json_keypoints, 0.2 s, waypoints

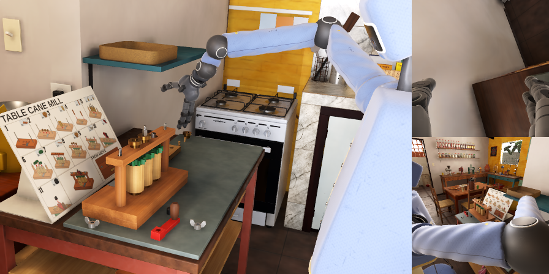R 953 -402 125, 67 -19 -72, -69 19 -70, 152, tips 0 -92 176, 15 90 178, -15 91 178. Base. Camera -29 1018 573, 47 -82 -32, -85 -52 6
{"arm": {"points": [871.7, -379.3, 210.4, 1012.0, -417.6, 184.7, 893.0, -385.6, 64.3], "thumb": [0.0, -92.2, 176.2], "index": [15.2, 90.3, 178.3], "middle": [-15.2, 91.0, 178.3]}, "base": [0.0, 0.0, 0.000]}

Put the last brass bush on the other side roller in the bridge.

{"arm": {"points": [872.1, -379.5, 194.0, 1012.5, -417.8, 168.5, 893.5, -385.9, 47.9], "thumb": [0.0, -92.3, 176.2]}, "base": [0.0, 0.1, 0.000]}
